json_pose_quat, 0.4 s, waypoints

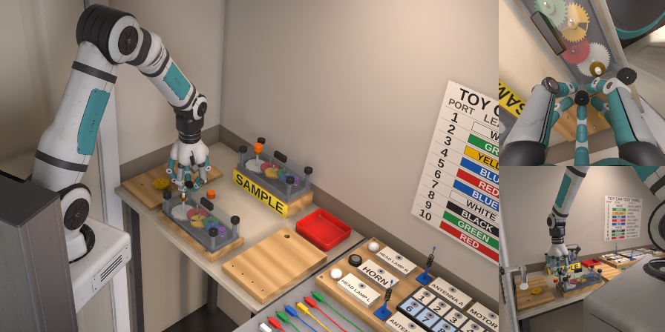R 537 -27 892, 0 0 -100, 25 97 0, 32, tips 0 -24 147, 23 -7 147, 14 19 147, -14 19 147, -22 -7 146. Base. Camera -640 -737 1928, 75 34 -58, 45 -89 7
{"arm": {"position": [0.537, -0.027, 0.892], "rotation": [0.001, -0.128, -0.992, 0.002], "gripper": 0.032, "thumb": [0.000, -0.024, 0.147], "index": [0.023, -0.007, 0.147], "middle": [0.014, 0.019, 0.147], "ring": [-0.014, 0.019, 0.147], "little": [-0.022, -0.007, 0.146]}, "base": [0.000, 0.000, 0.000]}

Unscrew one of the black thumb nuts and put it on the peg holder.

{"arm": {"rotation": [-0.002, -0.526, -0.850, 0.000], "index": [0.023, -0.008, 0.146], "little": [-0.023, -0.007, 0.146]}}
